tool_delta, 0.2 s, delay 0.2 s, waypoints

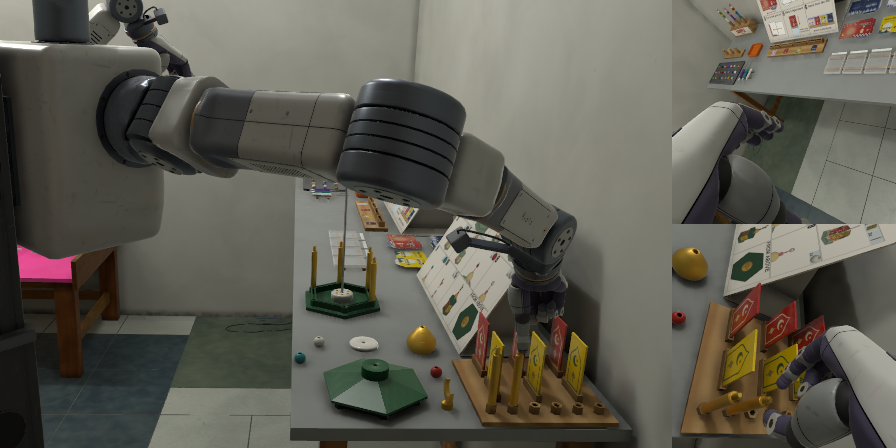R 294 404 867, 7 100 -2, 33 0 95, 12, tips 15 28 124, 15 66 126, 6 44 74, -10 40 66, -21 39 60. L -372 124 1497, 0 100 0, -63 0 -77, 96, tips 15 12 123, 21 -106 124, 4 -106 125, -13 -107 122, -28 -104 102. Base. Camera 528, 1 27 96, 100 -4 0

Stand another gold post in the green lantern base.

R503501531500500500493t500503499i500496499m500500500r500500500l501500500 L500500500 B500500501
